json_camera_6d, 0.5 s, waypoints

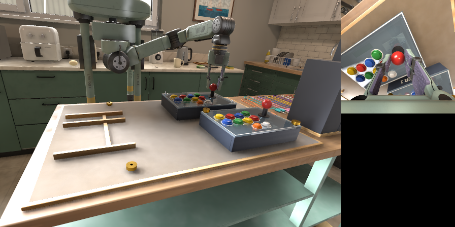R 197 -130 843, -7 92 37, 99 12 -11, 35. Base. Camera 305, 8 -92 -38
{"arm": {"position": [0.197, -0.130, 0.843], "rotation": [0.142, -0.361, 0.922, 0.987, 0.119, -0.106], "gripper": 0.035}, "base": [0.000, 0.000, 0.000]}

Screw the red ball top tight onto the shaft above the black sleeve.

{"arm": {"position": [0.197, -0.129, 0.843], "rotation": [0.963, -0.029, 0.267, 0.258, 0.379, -0.889], "gripper": 0.026}, "base": [0.000, -0.001, 0.000]}
